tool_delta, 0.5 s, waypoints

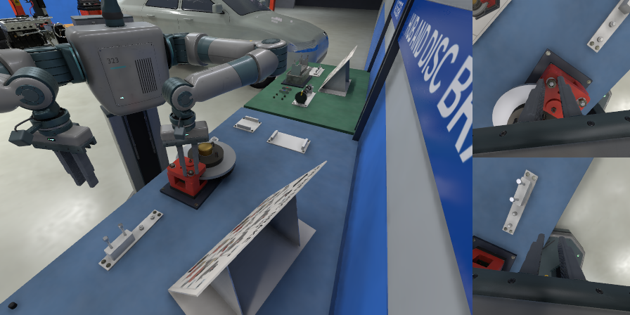R -403 429 429, 0 100 0, -99 0 15, 28. L -139 477 533, 0 100 0, -97 0 -25, 26. Base. Camera 607, 1 62 79, 100 -2 0

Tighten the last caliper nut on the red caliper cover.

R500500500500500500500 L500499500500499356500 B500500500
